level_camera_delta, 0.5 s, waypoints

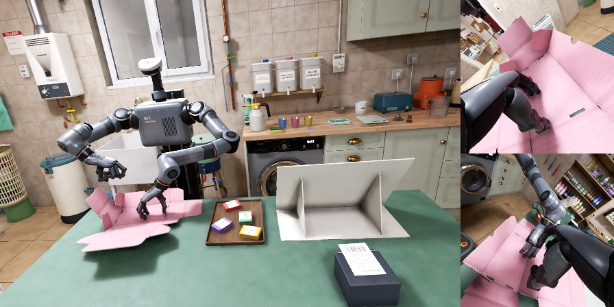R -535 429 965, 6 100 -1, 100 -6 -1, 24, tips 17 19 108, 26 74 109, 6 44 75, -13 40 67. L -392 594 961, 2 100 0, 99 -2 12, 63, tips 17 -8 124, 27 -83 125, 6 -92 125, -16 -86 121. Base. Camera 614, -4 35 94, 99 10 0

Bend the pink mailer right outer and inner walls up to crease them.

R465501507500507499501t500500500i500500500m500500500r500500499 L467508499501507497488t500500500i500498500m500509500r500500500 B500500543
